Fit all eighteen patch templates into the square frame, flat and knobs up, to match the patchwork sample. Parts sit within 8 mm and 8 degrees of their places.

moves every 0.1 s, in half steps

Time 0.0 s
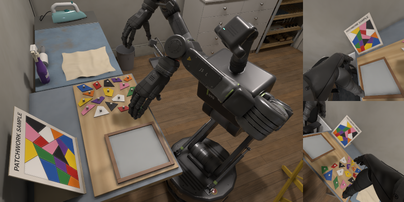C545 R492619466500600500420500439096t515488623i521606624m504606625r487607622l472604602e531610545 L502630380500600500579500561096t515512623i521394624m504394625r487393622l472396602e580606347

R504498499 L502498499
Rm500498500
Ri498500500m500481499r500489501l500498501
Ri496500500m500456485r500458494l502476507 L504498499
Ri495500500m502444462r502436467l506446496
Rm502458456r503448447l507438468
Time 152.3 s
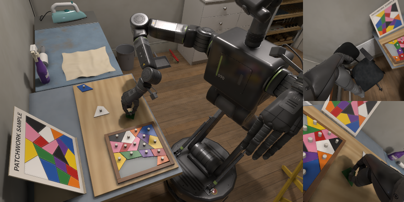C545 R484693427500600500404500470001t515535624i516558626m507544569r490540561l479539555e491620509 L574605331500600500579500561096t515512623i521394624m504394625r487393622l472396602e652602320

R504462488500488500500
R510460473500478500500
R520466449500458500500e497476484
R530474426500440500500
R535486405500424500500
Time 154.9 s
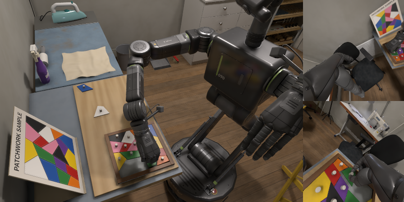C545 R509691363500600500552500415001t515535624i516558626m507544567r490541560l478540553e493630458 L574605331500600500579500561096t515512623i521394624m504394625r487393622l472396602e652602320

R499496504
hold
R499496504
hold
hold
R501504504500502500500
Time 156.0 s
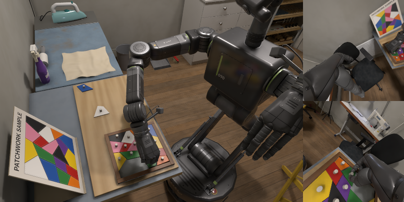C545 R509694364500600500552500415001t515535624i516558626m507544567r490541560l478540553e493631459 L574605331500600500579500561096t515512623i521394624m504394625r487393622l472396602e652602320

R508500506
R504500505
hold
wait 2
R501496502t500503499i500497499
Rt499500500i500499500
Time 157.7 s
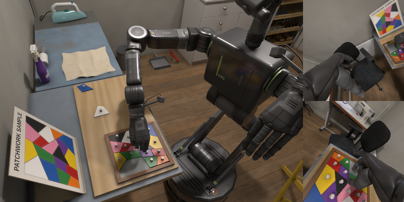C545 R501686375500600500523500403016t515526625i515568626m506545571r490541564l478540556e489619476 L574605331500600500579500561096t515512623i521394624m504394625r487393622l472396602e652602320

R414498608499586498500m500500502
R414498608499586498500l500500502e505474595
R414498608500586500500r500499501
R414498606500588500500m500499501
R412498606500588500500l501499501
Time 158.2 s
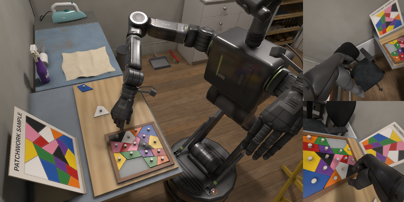C545 R478685402500600500450500414016t515525625i515568626m506544573r490540566l478540559e490614499 L574605331500600500579500561096t515512623i521394624m504394625r487393622l472396602e652602320

R412498606502588499500m500499501e511508557
R414498606502586499500m500500501e511504545
R414498606502588499500e510500535
R412498606500588500500e509504531
R412498608501588502500e506502519
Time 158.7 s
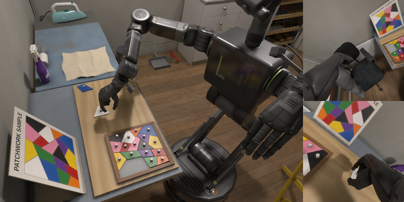C545 R459685424501600499408500461016t515525625i515568626m506543574r490540566l479539559e492615511 L574605331500600500579500561096t515512623i521394624m504394625r487393622l472396602e652602320

R412500608502588499500e503502509
R414496606502586499500
R412500608502588499500
R414500606502586499500
R412498606502588499500e491504474
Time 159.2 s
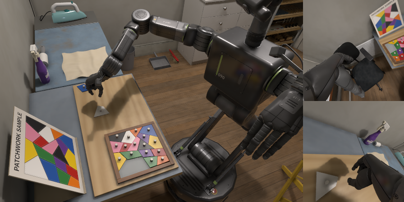C545 R436685452500600499407500537016t515525625i515568626m506543574r490540566l479539559e493617512 L574605331500600500579500561096t515512623i521394624m504394625r487393622l472396602e652602320

R416500605502586499500e487506462
R420504599501582502500e487508456
R427512590501574502500
R444522570501556502500
R464532548502538499500
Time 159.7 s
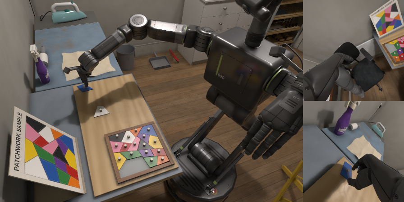C545 R417688474500600499447501585016t515525625i515568626m506543574r490540566l479539559e490620502 L574605331500600500579500561096t515512623i521394624m504394625r487393622l472396602e652602320

R482522523501520502500
R494508508501508502500
hold
hold
hold
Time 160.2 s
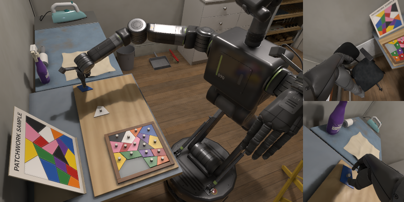C545 R414691477500600500455500589016t515525625i515568626m506543574r490540566l479539559e489623499 L574605331500600500579500561096t515512623i521394624m504394625r487393622l472396602e652602320

hold
hold
R503498497
R503498497
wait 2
R502508499t500504500i500495500
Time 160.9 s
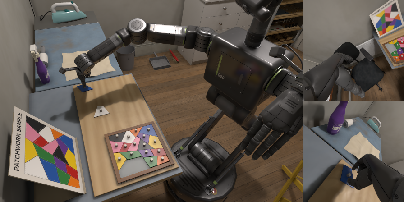C545 R415691476500600500454500589016t515525625i515568626m506543574r490540566l479539559e489623498 L574605331500600500579500561096t515512623i521394624m504394625r487393622l472396602e652602320

R502518499t500506500i500493500
R502522499t500506500i500493500
R501516502t500505500i501493500
R501508502t500505500i501493500
Rt500505500i501493500
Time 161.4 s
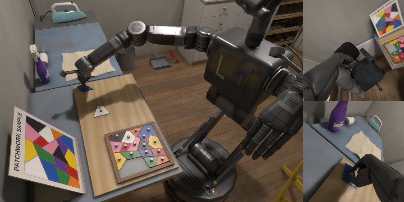C545 R414696476500600500454500589004t515533625i516559626m506544574r490540566l479539559e489625497 L574605331500600500579500561096t515512623i521394624m504394625r487393622l472396602e652602320

Rt500506499i501493499
R503498501t501504499i501494498m500500499
Rt501506498i501492497m500500497r500500497l500500498
Ri501493497
Rt500507498m500500497r500500497l501500497
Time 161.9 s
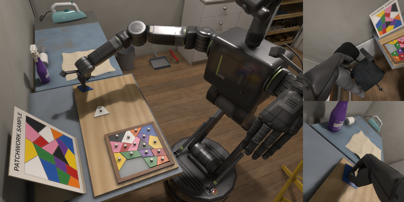C545 R414696476500600500454500589002t515534625i516556626m506544571r490540563l479539557e489625497 L574605331500600500579500561096t515512623i521394624m504394625r487393622l472396602e652602320

Rm500500497r500500497
R502494499m500500497r500500497l501501498
R502486499
R504476499t501506498m500500497r500501498l500501498
R505466496500496500500
R513460487500488500500
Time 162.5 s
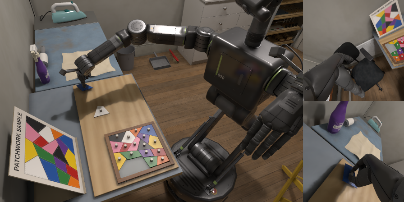C545 R415692476500600500454500589002t515534625i516556626m506544567r490540560l479540554e489624498 L574605331500600500579500561096t515512623i521394624m504394625r487393622l472396602e652602320

R522456471500478500500i501494498r499501499l500500499
R542464443500460500500e507470533
R561474418500440500500e509472537
R575486398500424500500e510474537
R583492385500416500500
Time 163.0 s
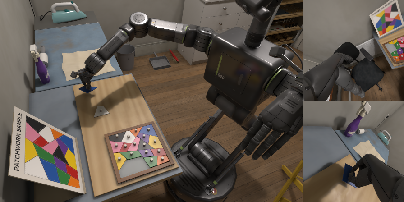C545 R425686461500600500425500566002t515534624i516556626m506544567r490541559l478541553e491617506 L574605331500600500579500561096t515512623i521394624m504394625r487393622l472396602e652602320

R584498380500414500500
R586500380499412498500
R586498380499412498500e499496498
R586498382499412498500e498490488
R586498380498412501500e495492480
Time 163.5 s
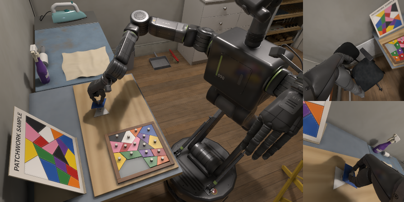C545 R445686433500600501400500500002t515534624i516556626m506544567r490541559l478541553e491616507 L574605331500600500579500561096t515512623i521394624m504394625r487393622l472396602e652602320

R584496380497412499500e494494470
R584500380499412498500e491498463 Le496504499
R584496380499412498500e491494456
R586500380498412501500e490500446
R583496378498412501500e492496433
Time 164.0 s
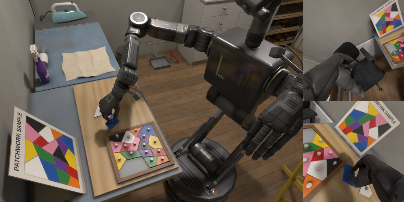C545 R465686405500600501425501434002t515534624i516556626m506544567r490541559l478541553e489615497 L574605331500600500579500561096t515512623i521394624m504394625r487393622l472396602e652602320

R582496381497412499500e494498426
R582496381499412498500e497500417
R582498383497414499500e499514405
R582498381497414499500
R578500389497418499500
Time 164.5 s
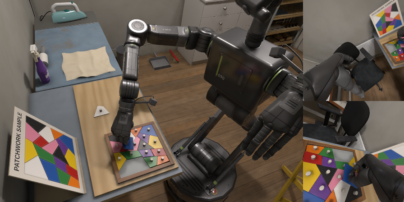C545 R485685378500600501486501401002t515534624i516556626m506544567r490541559l478541553e489616477 L574605331500600500579500561096t515512623i521394624m504394625r487393622l472396602e652602320

R571506399498424501500
R556512424498442501500
R537514449498460501500
R519520476498480501500
R506522494498492501500
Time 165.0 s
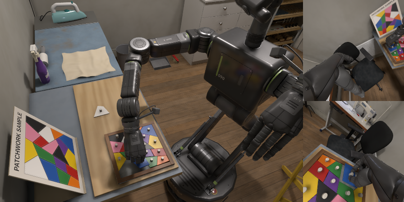C545 R498689360500600500529500404002t515534624i516556626m506544567r490541559l478541553e493627459 L574605331500600500579500561096t515512623i521394624m504394625r487393622l472396602e652602320

R501516502
hold
hold
hold
hold
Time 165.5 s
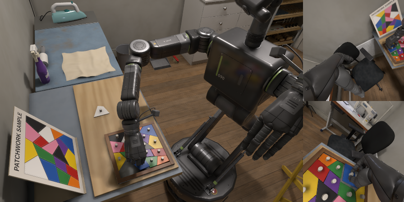C545 R498691360500600500529500404002t515534624i516556626m506544567r490541559l478541553e493629459 L574605331500600500579500561096t515512623i521394624m504394625r487393622l472396602e652602320

R499498504
R498498507
Re500492500
hold
hold
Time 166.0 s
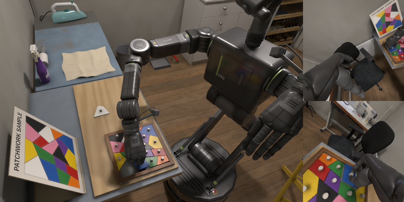C545 R497691361500600500529500404002t515534624i516556626m506544567r490541559l478541553e493628459 L574605331500600500579500561096t515512623i521394624m504394625r487393622l472396602e652602320

hold
hold
R503502501500504500500
R504506501500508500500
R505510502
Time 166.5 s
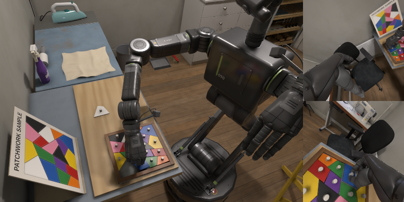C545 R498692360500600500526500404002t515534624i516556626m506544567r490541559l478541553e493628459 L574605331500600500579500561096t515512623i521394624m504394625r487393622l472396602e652602320

R501510504
R501510504
R501506504
hold
R501500504
